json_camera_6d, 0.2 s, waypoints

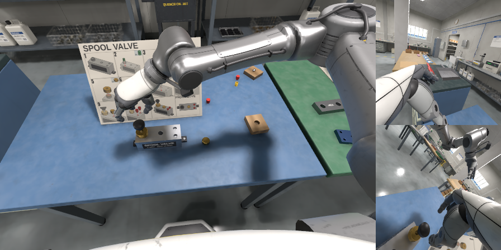R -159 -31 514, -24 45 86, -87 30 -40, 38, tips 12 14 134, 17 89 135, 7 47 80, -11 44 71. L -545 -44 335, -14 -22 97, 98 8 16, 104, tips 9 10 133, 25 -112 135, 6 -113 135, -11 -113 131. Base. Head -6 54. Camera 577, 0 -59 -81
{"right": {"position": [-0.159, -0.031, 0.514], "rotation": [0.435, 0.841, -0.322, -0.869, 0.298, -0.395], "gripper": 0.038, "thumb": [0.012, 0.014, 0.134], "index": [0.017, 0.089, 0.135], "middle": [0.007, 0.047, 0.080], "ring": [-0.011, 0.044, 0.071]}, "left": {"position": [-0.545, -0.044, 0.335], "rotation": [0.113, -0.973, -0.200, 0.984, 0.081, 0.160], "gripper": 0.104, "thumb": [0.009, 0.010, 0.133], "index": [0.025, -0.112, 0.135], "middle": [0.006, -0.113, 0.135], "ring": [-0.011, -0.113, 0.131]}, "base": [0.000, 0.000, 0.000], "head": [-0.100, 0.942]}

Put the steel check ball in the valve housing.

{"right": {"position": [-0.113, -0.047, 0.532], "rotation": [0.299, 0.877, -0.375, -0.928, 0.176, -0.330], "gripper": 0.038, "thumb": [0.013, 0.013, 0.134], "index": [0.017, 0.089, 0.135], "middle": [0.007, 0.047, 0.079], "ring": [-0.011, 0.044, 0.070]}, "left": {"position": [-0.543, -0.045, 0.334], "rotation": [0.114, -0.973, -0.200, 0.983, 0.082, 0.162], "gripper": 0.104, "thumb": [0.009, 0.010, 0.133], "index": [0.025, -0.112, 0.135], "middle": [0.006, -0.113, 0.135], "ring": [-0.011, -0.113, 0.131]}, "base": [0.000, 0.000, 0.000], "head": [-0.097, 0.941]}
